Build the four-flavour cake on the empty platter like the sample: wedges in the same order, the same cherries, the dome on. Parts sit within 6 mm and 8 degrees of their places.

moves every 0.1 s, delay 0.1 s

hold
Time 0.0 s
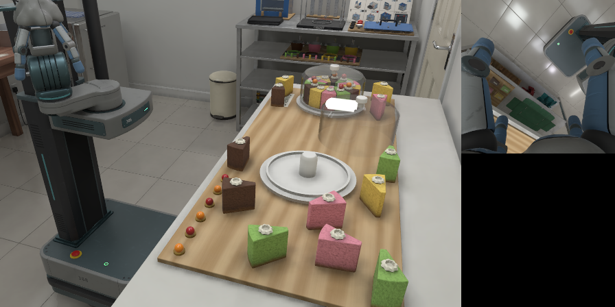C530 R386575495500600500535500594160t500407658i593500658m500593658r407500658e356533556

Ri503500499r497500499
Ri511500495r489500495
Ri518500490r482500490
Ri521500487r479500487
hold
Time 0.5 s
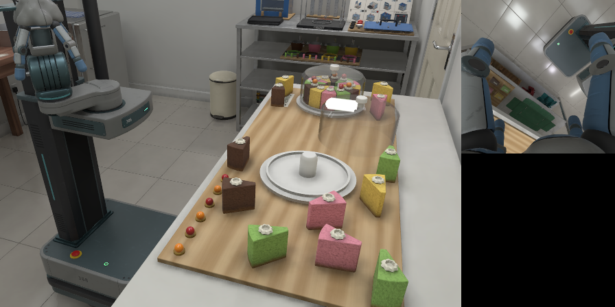C530 R386575495500600500535500594160t500407658i608500650m500593658r392500650e356533556

Ri513500491r487500491
Ri508500494r492500494
Ri507500494r493500494
Ri504500496r496500496
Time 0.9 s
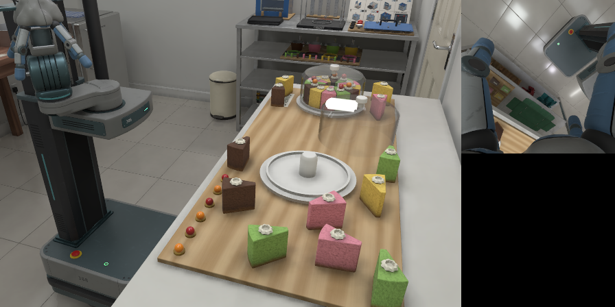C530 R386575495500600500535500594160t500407658i622500640m500593658r378500640e356533556

hold
R500501500e499495502
Re498489503
Re497484504
Re497483504
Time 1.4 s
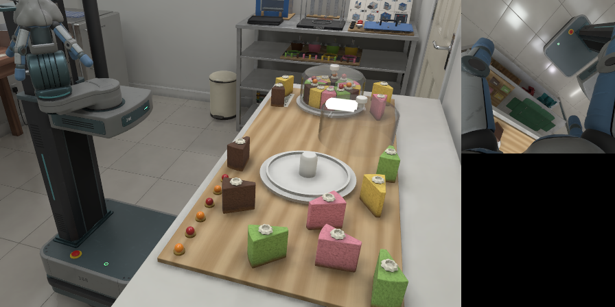C530 R386575495500600500535500594160t500407658i624500638m500593658r376500638e355529557

Re497483504
Re497484503
R500499500e498486502
Re499491501
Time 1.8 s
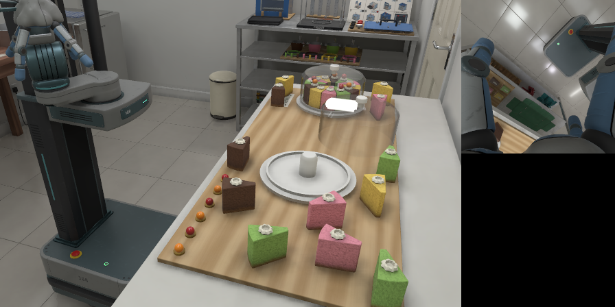C530 R386575495500600500535500594160t500407658i624500638m500593658r376500638e354523558

hold
hold
R502499501t500501500m500499500
R510501505t500512500m500488500
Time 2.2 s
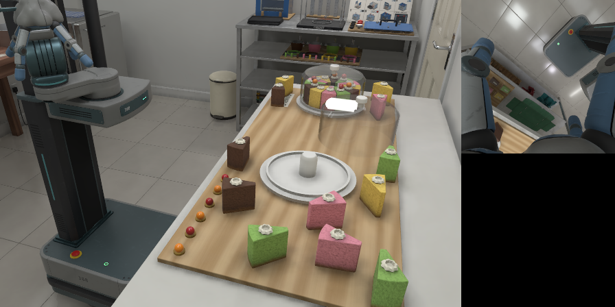C530 R386575495500600500535500594160t500407658i624500638m500593658r376500638e354522558

R521503509500501500500
R534505515500503500500t500511500m500489500
R545507519500504500500t500510499m500490499
R553508523500506500500t500511500m500489500
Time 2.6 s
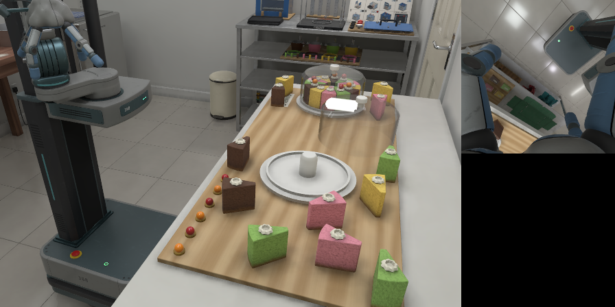C530 R397577499500600500538500593142t500420658i624500638m500581658r376500638e355522557

R559508525500508500500t500511500m500489500
R561508527500509500500t500512500m500489500e522501485
R561507527500509500500t500511500m500489500
R562507527500510500500t500511500m500489500
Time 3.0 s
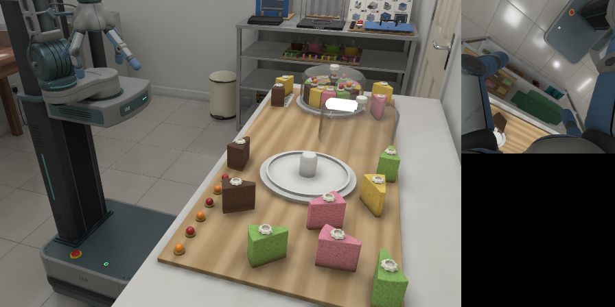C530 R424581511500600500550500587111t500436658i624500638m500566658r376500638e363522550

R561508527500510500500t500510500m500489500
R561509527500510499500t500505500m500490500
R561509527501510499500t500504500m500496500
R561509526501510499500
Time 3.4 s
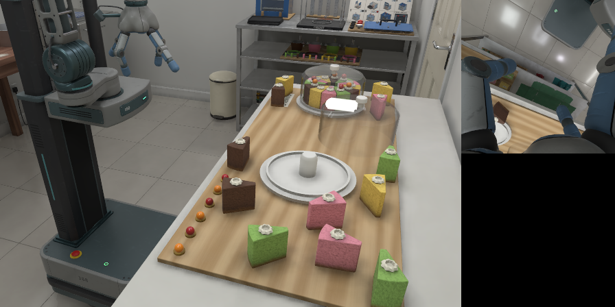C530 R449585523499600500563501578092t500445658i624500638m500555658r376500638e380522544

R561509526500510499500t500507499i499500501m500493499r501500501
R562510526500510499500t500501500i500500499m500499500r500500499
R561509526500509499500m500499500
R557509524500507499500i501500499r499500499
